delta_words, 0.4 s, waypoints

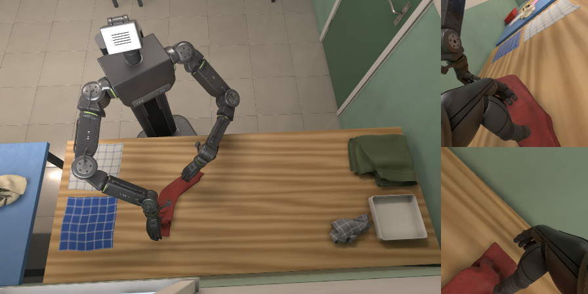R -288 1384 154, 0 100 0, 5 0 -100, 77, tips 13 -6 104, 18 84 105, 3 84 105, -10 85 102, -23 83 89. L -155 1385 426, -4 100 -2, 82 5 57, 48, tips 13 -9 105, 18 -70 105, 3 -70 105, -11 -70 102, -23 -72 92. Base. Camera 2217, 0 92 38, 100 0 0

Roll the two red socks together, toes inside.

R up 1 away 7 tipaway 0 close 14t500516501i500492501m500495500r500493500l500496502 L right 0t500500500i500500500m500500500r500500500l500500500 B500500500
